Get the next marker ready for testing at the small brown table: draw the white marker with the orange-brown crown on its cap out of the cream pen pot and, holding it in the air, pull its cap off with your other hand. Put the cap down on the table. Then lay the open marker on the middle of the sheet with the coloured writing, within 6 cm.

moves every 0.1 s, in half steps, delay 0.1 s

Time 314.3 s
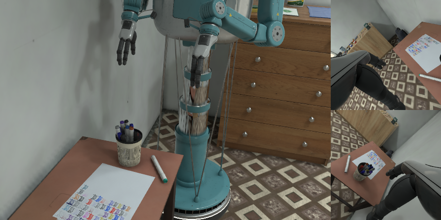C528 R468617574500600500474500403096t515488623i521606624m504606625e472580669 L531611518500600500526500597096t515512623i521394624m504394625e599589572

hold
Lm500502500
Li498500500m500519499
Li496500500m500544485
Li495500500m501554462
Lm502539457
Li498500500m502516470
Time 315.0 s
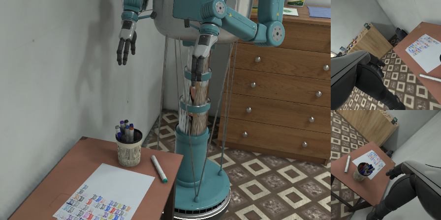C528 R468617574500600500474500403096t515488623i521606624m504606625e472580669 L531611518500600500526500597076t515512623i517395624m505448598e599589572

Lm501504488
Lm500501494
Lm500500496
R500504500 L500504500m500500497
R500514500e502514501 L500514500e490520514
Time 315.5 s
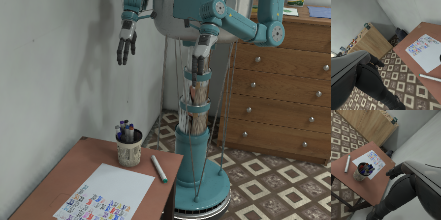C528 R468617574500600500474500403096t515488623i521606624m504606625e472580669 L531611518500600500526500597072t515512623i515394624m506456575e599589572

R500530500e506530500 L500530500e484538521
R500544500e511542499 L500542500e482550522
R500554500e511544499 L500550500e486552521
R500560500502500501500e506544500 L500558500e488552522
R500556500502500499500e501542496 L500552500e490550516
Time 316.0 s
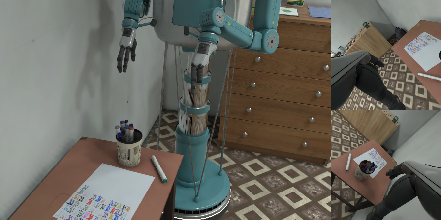C528 R468628574500600501474501403096t515488623i521606624m504606625e474590669 L531621518500600500526500597072t515512623i515394624m506456575e596601577

R500548500502500499500e499542496 L500544500e491546512
R498546499e499540498 L500542500e491546510
R500546500502500501500e499540498 L500542500e491546510
R499546502e499540498 L500542500e490546508
R500546500502500499500e501542498 L500542500e490546508
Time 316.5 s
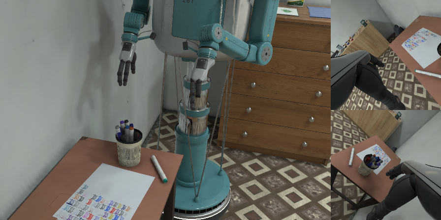C528 R468639574501600502474503403096t515488623i521606624m504606625e474599669 L531632518500600500526500597072t515512623i515394624m506456575e594610580

R500546500502500499500e501542496 L500542500e489546510
R500548500502500499500e499540496 L500542500e487546511
R499548502502500499500e499540498 L500542500e486546513
R499542502e499540498 L500536500e484546512
R502528501502500501500e497534497 L500524500e481538511
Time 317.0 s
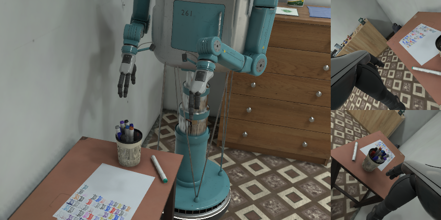C528 R468653575502600505474505403096t515488623i521606624m504606625e474611668 L531644518500600500526500597072t515512623i515394624m506456575e590625583

Re499520498 Le482520512
hold
hold
hold
hold
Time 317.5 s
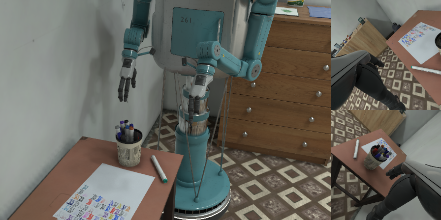C528 R469655575501600505474506403096t515488623i521606624m504606625e474614667 L531646518500600500526500597072t515512623i515394624m506456575e588628585

hold
L485500502t500495501i500505501e501498488
L468502502501500502500t500489502i500510502e501496471
L442502501502500507500t500488501i500512501e494492453
L417504501503500511500t500488500i500513500e484488440
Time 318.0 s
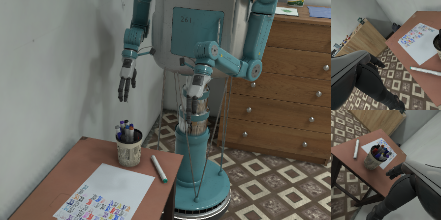C528 R469655575501600505474506404096t515488623i521606624m504606625e474614667 L528646518499600500526500597063t515507624i516400625m506456575e588627582

L400504503503500511500t500490500i500511500e472480433
L391504505503500511500t500489500i500512500e461474434
L387504506503500513500t500488500i500512500e452468436
L387504506503500513500t500490500i500512500e448462439
L389504504503500513500t500491500i500505500e444456444
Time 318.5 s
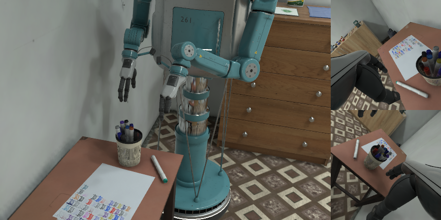C528 R469655575501600506474506404096t515488623i521606624m504606625e474614667 L499647519489599503525500597032t515487625i516423626m506456575e576619562

L393506505503500513500t500492500i500505500e443452450
L412512504503500511500t500498499i500506499m500500499e450456460
L433516503504502509500t501486497i502519496m500500497e462464470
L460516502502502507500t500498500i500501500m500501500e480476482
L481514501t501489498i501508498m500500499e492488490
